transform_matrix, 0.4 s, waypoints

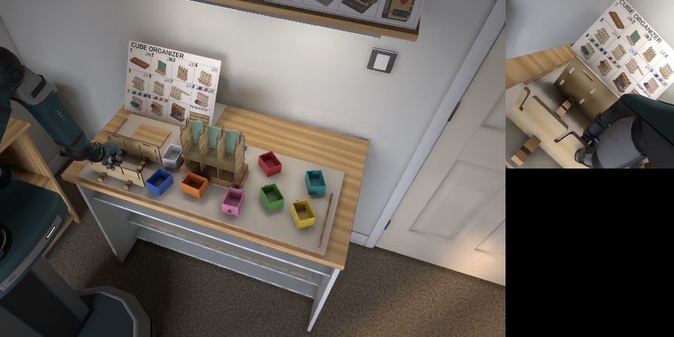R 43 476 86, 0 0 -100, -1 100 0, 0, tips 15 39 124, 21 55 125, 4 55 125. Base. Camera 778 -184 1108, -19 62 -76, 94 33 3
matrix: -1.000 -0.006 0.001 0.043 -0.006 1.000 -0.003 0.476 -0.001 -0.003 -1.000 0.086; gripper: 0.000; thumb: 0.015 0.039 0.124; index: 0.021 0.055 0.125; middle: 0.004 0.055 0.125
base: 0.000 0.000 0.000

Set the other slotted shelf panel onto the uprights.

matrix: -1.000 -0.005 0.001 0.043 -0.005 1.000 -0.003 0.476 -0.001 -0.003 -1.000 0.196; thumb: 0.016 0.050 0.120; index: 0.020 0.048 0.122; middle: 0.004 0.051 0.123
